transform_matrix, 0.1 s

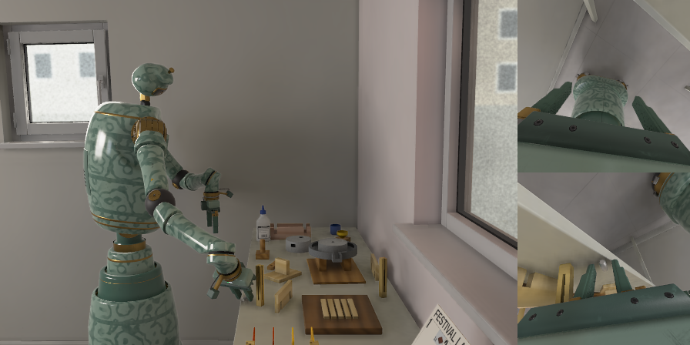R 302 -626 18, 42 45 -79, -72 69 1, 30. L 345 42 70, 0 0 -100, 0 -100 0, 110. Base. Camera -76 -2069 597, 28 95 -14, 96 -29 -2
right matrix: -0.548 -0.725 0.417 0.302 -0.571 0.689 0.446 -0.626 -0.611 0.006 -0.791 0.018; gripper: 0.030
left matrix: 1.000 0.002 0.000 0.345 0.002 -1.000 0.003 0.042 0.000 -0.003 -1.000 0.070; gripper: 0.110
base: 0.000 0.000 0.000

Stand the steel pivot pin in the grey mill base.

right matrix: -0.549 -0.725 0.416 0.302 -0.572 0.689 0.445 -0.626 -0.609 0.006 -0.793 0.016
left matrix: 1.000 0.003 0.000 0.345 0.003 -1.000 0.003 0.042 0.000 -0.003 -1.000 0.070
